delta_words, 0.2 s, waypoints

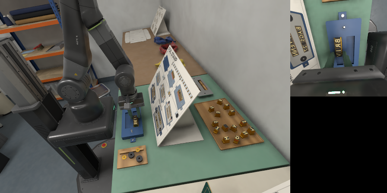R -121 503 484, 0 100 0, -99 0 -10, 26. Base. Camera 541, -9 62 78, 99 14 0

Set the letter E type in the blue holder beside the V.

R right 10 up 26 near 1 tipaway 0 B500500500
